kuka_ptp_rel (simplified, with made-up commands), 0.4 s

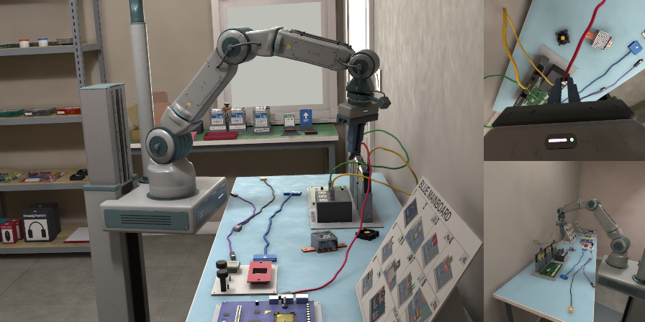R joints 13 36 4 70 2 82 28, 623 -86 243, -13 11 -99, -62 -79 0, 11. Torso joints 539. Base. Camera 754 -1696 571, -26 94 -22, 97 25 -5

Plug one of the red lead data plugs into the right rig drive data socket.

PTP_REL {A1 -7.01, A2 -13.09, A3 3.20, A4 9.48, A5 -8.19, A6 -10.99, A7 -8.16}
GRIP(0.3)
